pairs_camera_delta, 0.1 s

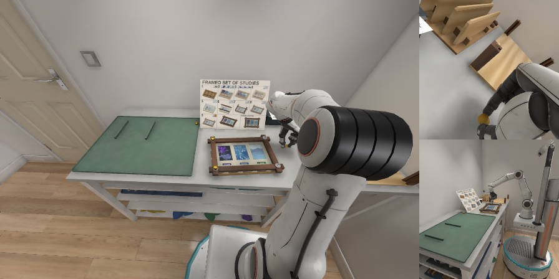R 427 29 769, 2 78 63, 100 -6 4, 6, tips 20 47 176, 23 84 178, 9 64 90, -14 60 80, -31 59 73. Base. Camera 609, 0 -70 -71

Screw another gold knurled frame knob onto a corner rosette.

position x=+1 y=-1 z=+1 rotation rx=+8.7 ry=+7.8 rz=+7.5 grip=-6 thumb thumb_x=+1 thumb_y=+7 thumb_z=-2 index index_x=+1 index_y=-8 index_z=-2 middle middle_x=+0 middle_y=+0 middle_z=+0 ring ring_x=+0 ring_y=+0 ring_z=+0 little little_x=+0 little_y=+1 little_z=-1 | base forward=+0 left=+0 turn_left=+0.0
